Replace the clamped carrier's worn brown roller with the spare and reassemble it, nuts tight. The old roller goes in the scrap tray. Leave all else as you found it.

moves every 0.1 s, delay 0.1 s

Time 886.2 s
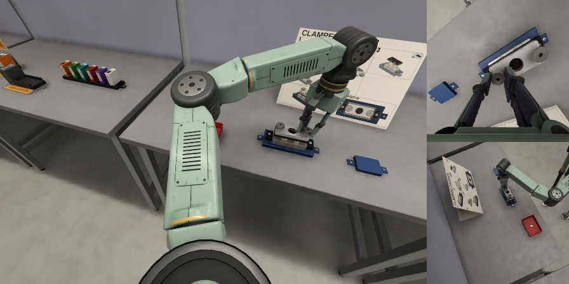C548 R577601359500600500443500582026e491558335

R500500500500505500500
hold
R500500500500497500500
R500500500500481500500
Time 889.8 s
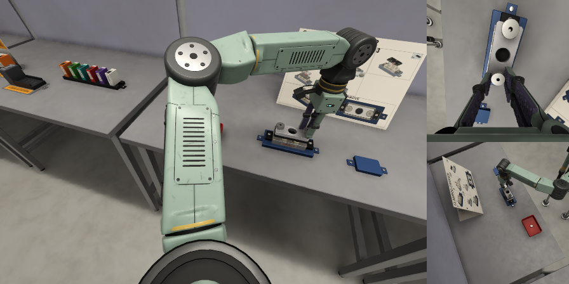C548 R577601359500600500518500598026e491541330

R500500500500546500500
R500500500500554500500
R500500500500558500500
R500500500500560500500
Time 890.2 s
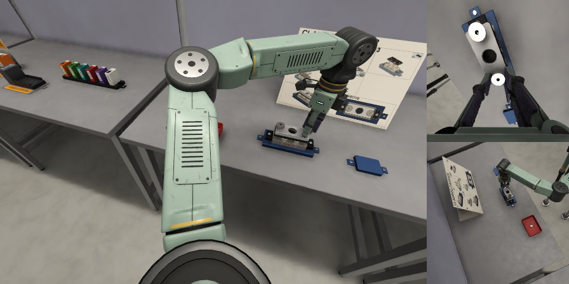C548 R576601359500600500580500560025e490546332

R500500500500559500500
R500500500500559500500
R500500500500559500500
R500500500500558500500
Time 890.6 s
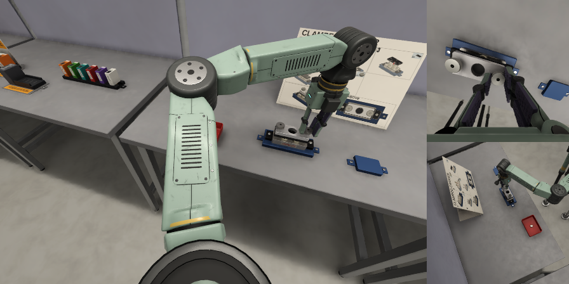C548 R577601359500600500597500477025e490551333

R500500500500558500500
R500500499500560500500
R500500499500559500500
R500500499500560500500
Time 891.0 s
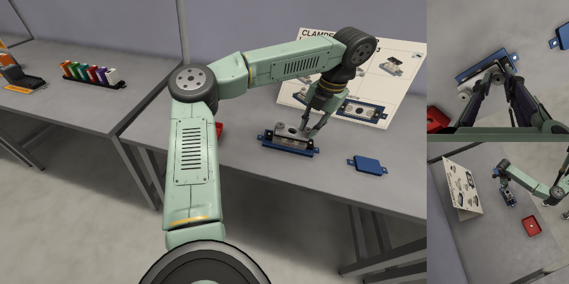C548 R577601359500600500547500412025e491555334

R500500499500560500500
R500500499500560500500e500500500
R500500499500559500500
R500500499500559500500
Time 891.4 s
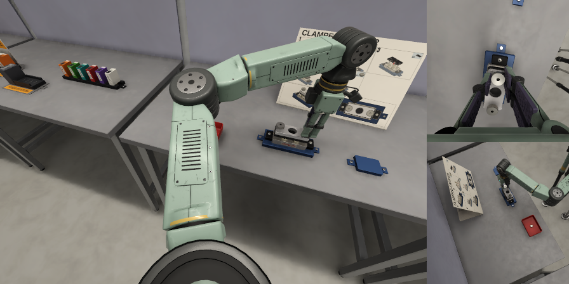C548 R577601359500600500462500407025e491556335

R499500499500559500500
R499500499500558500500e499496499
R499500500500559500500e498491498
R499500500500558500500
